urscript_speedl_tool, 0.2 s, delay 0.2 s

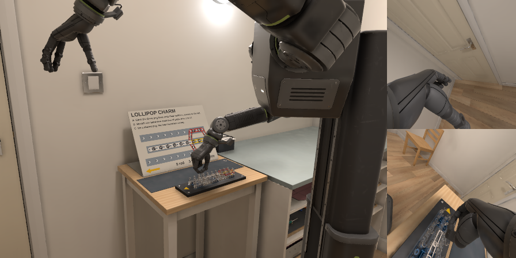R 35 408 975, 0 100 1, -82 0 -57, 0, tips 14 35 91, 16 43 93, 6 38 53, -9 36 47, -19 35 42. L -281 5 636, 0 100 0, 100 0 -8, 81, tips 13 10 103, 18 -89 104, 3 -89 105, -11 -90 102, -24 -88 86. Base. Camera 466, 0 23 97, 100 -1 0

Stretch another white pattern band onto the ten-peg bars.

speedl(in_tool([-0.001, 0.001, -0.001, 0.00, 0.00, 0.00]), a=5) # right
rq_move(255) # right
set_thumb([0.000, 0.000, 0.000]) # right
set_index([0.000, 0.000, 0.000]) # right
set_middle([0.000, 0.000, 0.000]) # right
set_ring([0.000, 0.000, 0.000]) # right
set_little([0.000, 0.000, 0.000]) # right
speedl(in_tool([0.000, 0.000, 0.000, 0.00, 0.00, 0.00]), a=5) # left
rq_move(0) # left
set_thumb([0.000, 0.000, 0.000]) # left
set_index([0.000, 0.000, 0.000]) # left
set_middle([0.000, 0.000, 0.000]) # left
set_ring([0.000, 0.000, 0.000]) # left
set_little([0.000, 0.000, 0.000]) # left
set_base([0.000, 0.000, 0.00])
